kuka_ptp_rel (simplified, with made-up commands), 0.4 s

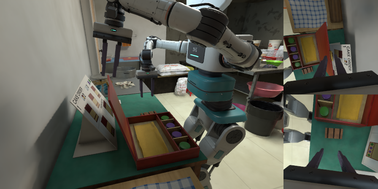R joints 100 27 -103 107 95 -79 -18, 409 -80 899, 0 0 -100, 99 13 0, 61. L joints 112 31 -88 63 -87 102 -50, 597 246 1133, 20 3 -98, 97 13 21, 29. Torso joints 345. Base. Camera 524 790 1260, -8 -92 -38, -99 10 -2

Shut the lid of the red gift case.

R: PTP_REL {A1 0.05, A2 0.07, A3 0.01, A4 0.19, A5 -0.03, A6 0.01, A7 0.12}
L: PTP_REL {A1 -2.24, A2 2.18, A3 -0.26, A4 4.43, A5 0.09, A6 -1.23, A7 2.16}
L: GRIP(20.1)
